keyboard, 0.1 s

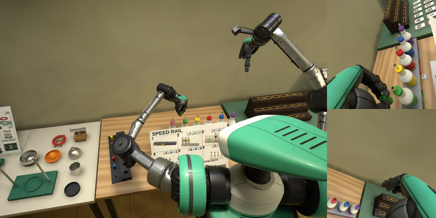R 351 444 814, 0 100 0, 10 0 99, 96, tips 15 -12 123, 21 106 124, 4 106 125, -13 107 122, -28 104 102. L 92 776 862, 0 100 0, -74 0 -68, 6, tips 15 -35 124, 24 -54 125, 6 -58 125, -10 -43 56, -22 -41 51. Base. Camera 1049, 0 66 75, 100 0 0

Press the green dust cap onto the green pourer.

L> d10 f6 w5 q3 x6
